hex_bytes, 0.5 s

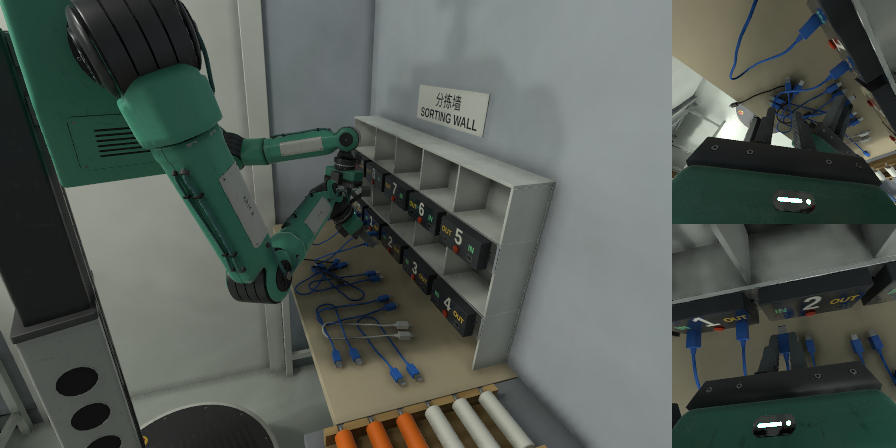R 106 495 959, 63 75 19, 29 0 -96, 15. L 15 418 1036, -10 99 -12, 78 1 -62, 26. Base. Camera 605, 0 42 91, 100 -1 0

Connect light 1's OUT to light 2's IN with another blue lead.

8988268A57BE80E815FFF800800800800800800C3D800800800
